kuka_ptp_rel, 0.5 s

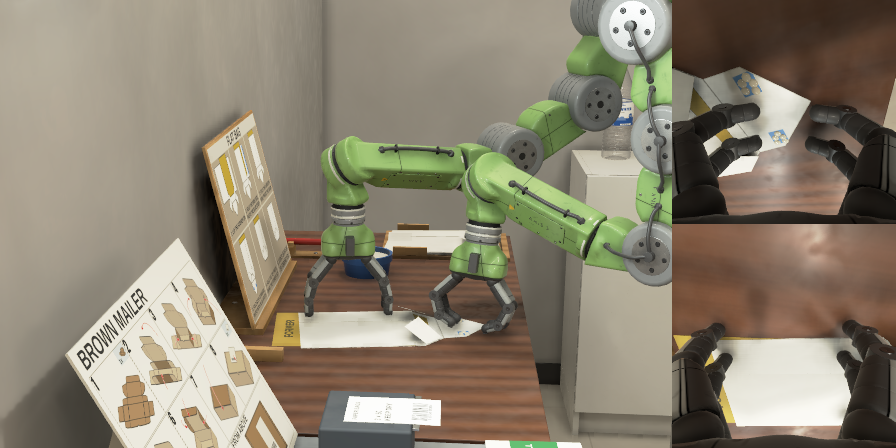R joints -26 16 33 48 40 -119 -124, 533 22 15, 0 0 -100, -99 -17 0, 120, tips 19 -68 147, 18 68 147, -18 68 146, -18 -68 146. L joints -32 -18 8 119 119 137 143, 321 90 2, 10 11 -99, -96 26 -7, 44, tips 18 30 130, 18 -30 130, -18 -30 131, -18 30 130. Torso joints 729. Base. Camera 359 1881 617, 10 -97 -24, -99 -10 0

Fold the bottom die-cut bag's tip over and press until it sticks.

R: GRIP(119.7)
R: SET_middle({middle_x 0.0, middle_y -1.3, middle_z -0.1})
R: SET_ring({ring_x 0.0, ring_y 0.1, ring_z 1.0})
L: PTP_REL {A1 -2.80, A2 -3.77, A3 -2.67, A4 6.74, A5 5.53, A6 -12.70, A7 11.49}
L: GRIP(43.8)
